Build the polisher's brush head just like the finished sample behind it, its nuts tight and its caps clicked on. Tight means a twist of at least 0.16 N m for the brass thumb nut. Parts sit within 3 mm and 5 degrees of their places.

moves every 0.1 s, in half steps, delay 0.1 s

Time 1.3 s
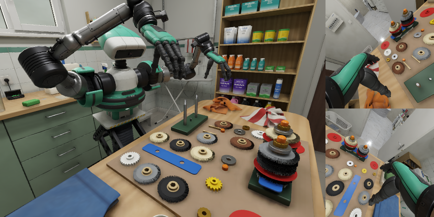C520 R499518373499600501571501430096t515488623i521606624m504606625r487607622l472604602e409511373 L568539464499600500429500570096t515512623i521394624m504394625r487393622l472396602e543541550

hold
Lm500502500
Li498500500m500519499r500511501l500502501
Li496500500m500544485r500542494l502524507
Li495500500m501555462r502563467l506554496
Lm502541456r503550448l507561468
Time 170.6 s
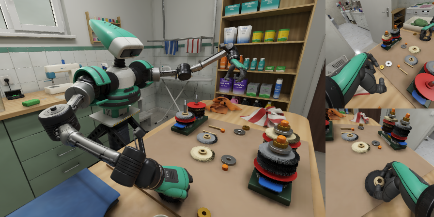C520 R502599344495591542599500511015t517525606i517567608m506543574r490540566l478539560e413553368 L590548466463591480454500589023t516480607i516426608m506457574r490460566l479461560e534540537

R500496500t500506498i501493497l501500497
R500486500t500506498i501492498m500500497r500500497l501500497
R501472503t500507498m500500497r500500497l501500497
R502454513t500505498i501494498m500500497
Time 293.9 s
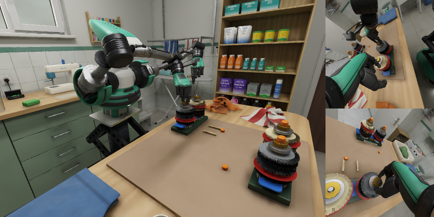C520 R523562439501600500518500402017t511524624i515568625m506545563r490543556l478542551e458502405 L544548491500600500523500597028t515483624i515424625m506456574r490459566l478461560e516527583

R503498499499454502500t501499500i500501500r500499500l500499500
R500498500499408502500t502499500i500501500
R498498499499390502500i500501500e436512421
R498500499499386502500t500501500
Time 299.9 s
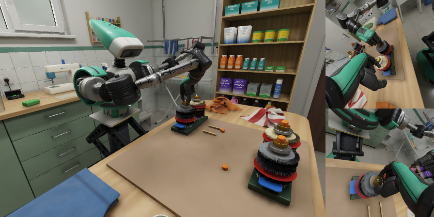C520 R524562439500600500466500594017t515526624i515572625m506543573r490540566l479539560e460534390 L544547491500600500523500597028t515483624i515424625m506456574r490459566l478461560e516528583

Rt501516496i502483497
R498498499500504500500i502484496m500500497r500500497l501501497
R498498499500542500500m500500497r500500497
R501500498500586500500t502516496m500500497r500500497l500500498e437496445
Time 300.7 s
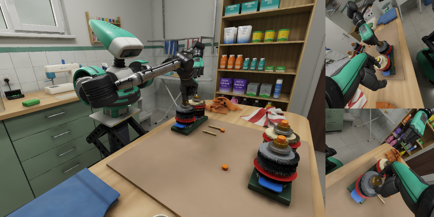C520 R524562439499600499546501589015t515527624i515570625m506544566r490540559l479540554e446531379 L544548491500600500523500597028t515483624i515424625m506456574r490459566l478461560e516528583

R503498499502608496500e454448488
R503498499502604496500m500501498r500501498l500501498
R503498499501606498500
R503498499501608498500e519442531
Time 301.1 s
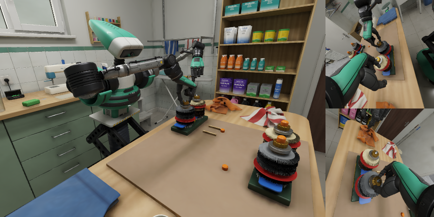C520 R523563439500600500597500522016t516526624i516569625m506544563r490542557l478541551e437519377 L544547491500600500523500597028t515483624i515424625m506456574r490459566l478461560e516528583

R504498500501610498500i501487497m500501499r499501499
R504498500501612498500e556444560
R503498499500616500500
R503498499500616500500e571458583
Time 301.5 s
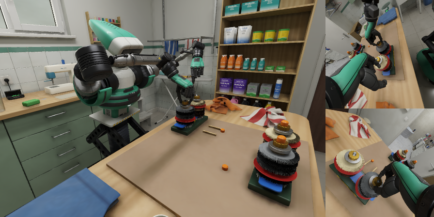C520 R523563439500600501584501445017t514525624i515568625m506545562r490542556l478541551e446508387 L544547491500600500523500597028t515483624i515424625m506456574r490459566l478461560e516528583

R503498499499616502500
R503498499499616502500e569484586
R503498499497590501500t503509498i501494499e548486570
R501498498497546501500t501500500i501500500
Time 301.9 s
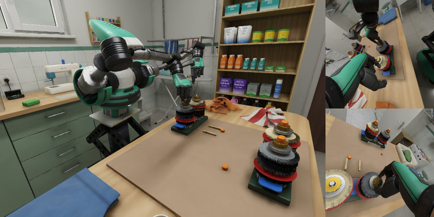C520 R523563439501600500522500402017t512525624i515568625m506545562r490542556l478541551e459504403 L544547491500600500523500597028t515483624i515424625m506456574r490459566l478461560e516527583

R501498498499488502500t501499500i500501500
R501498498501432503500t502499500i500502500e464498457
R501498498499398502500
R499500497499388502500i500500499
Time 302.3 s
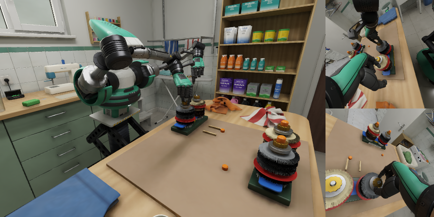C520 R524563439500600500555500417022t514521625i515570625m506545562r490542556l478541551e453504397 L544548491500600500523500597028t515483624i515424625m506456574r490459566l478461560e516528583

R496500498499386502500i500499500e431530418
R496500498500384500500
R498500499500386500500t499503499
R501502498500388500500e451554448
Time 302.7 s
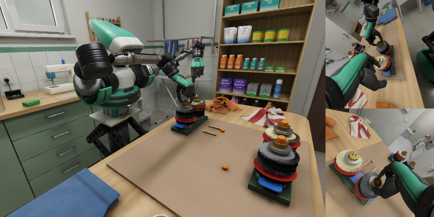C520 R524562439500600500599500484021t514522624i515569625m506545562r490542556l478541551e440512381 L544547491500600500523500597028t515483624i515424625m506456574r490459566l478461560e516527583

R501502498500390500500t499502500
R501500498502394501500
R500500500502394501500e515570485
R500500500502390501500
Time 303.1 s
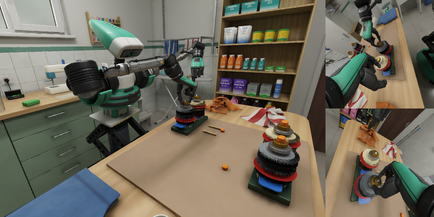C520 R524562439500600499581501558019t513523624i515570625m506545562r490542556l478541551e437524375 L544547491500600500523500597028t515483624i515424625m506456574r490459566l478461560e516528583

R499502502502386501500t500499500
R499500502502384501500i500498499
R499500502501384503500i500497499
R499500502499386502500e584510563
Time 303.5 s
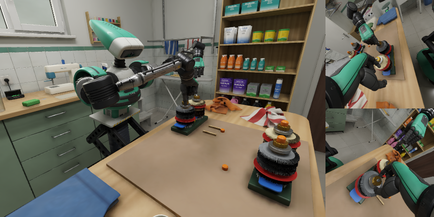C520 R524562439500600500512500599021t513522624i514572625m506545562r490542556l478541551e451534381 L544547491500600500523500597028t515483624i515424625m506456574r490459566l478461560e516528583

R497500501500400500500t502504500i501500500m500498512r500498510l501498509e573492563
R497500501500442500500t502505500
Rt502505500i501501500
Rt501501500
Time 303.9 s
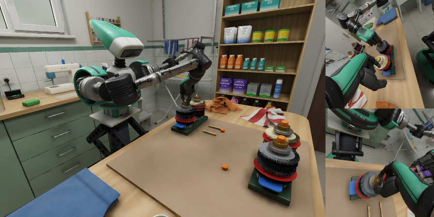C520 R524562440500600500466500594017t514525625i515572625m506543574r490540565l479539559e460533390 L544548491500600500523500597028t515483624i515424625m506456574r490459566l478461560e516528583

R498500499500516500500t501507498i500493499m500500499r500500499l500500499
R500500500500556500500t501513496i501486497m500500497r500500497l500500497e460496462
R501498498500594500500t502517495i502484496
R499498497500612500500i502485497m500500497r500500497l501501497
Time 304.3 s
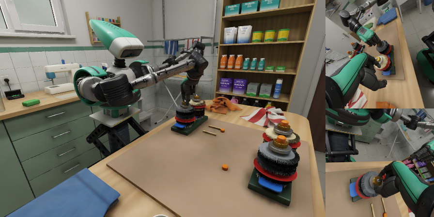C520 R524563439500600500502501600015t514527624i515570625m506543572r490540563l479539557e453532383 L544548491500600500523500597028t515483624i515424625m506456574r490459566l478461560e516528583

R499498497501614498500m500500497r500500497e420474451
R500498500501612498500m500500497l501501498
R502496501501610498500t502515496m500500497r500501497l500500498
R502496501502608496500e461444497
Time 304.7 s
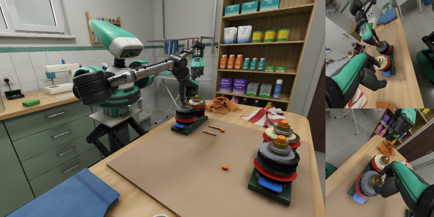C520 R524563439499600500574501567015t515527624i516570625m506543568r490541560l479540555e439526376 L544547491500600500523500597028t515483624i515424625m506456574r490459566l478461560e516528583

R502496501500606496500t502516496m500500497r500501497l500500498
R502496501501606498500
R502496501501608498500m500500497r500501498l500501498e524440536
R503496499500610500500
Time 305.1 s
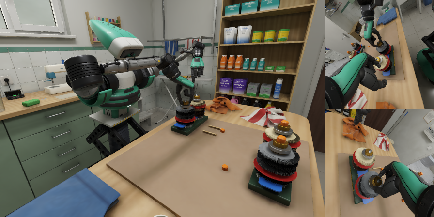C520 R523563439500600501600500497015t514525624i516569625m507543565r490541557l478541552e438514379 L544547491500600500523500597028t515483624i515424625m506456574r490459566l478461560e516528583

R504496500500614500500e557440566
R504496500500616500500i501488497m500501499r500501499l500501499
R503496499498616499500
R503498499497616501500e569476586
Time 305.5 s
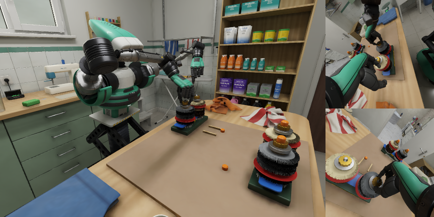C520 R523563439500600501566501425016t513525624i516568625m506544563r490543556l478542551e450504393 L544547491500600500523500597028t515483624i515424625m506456574r490459566l478461560e516528583

R503498499499612502500t504516496i500491497m500501500
R503496499499578502500t502507499i500496499
R503496499499530502500t501500500i501500500m500499500
R502496496499470502500t501499500i501501500m500499500
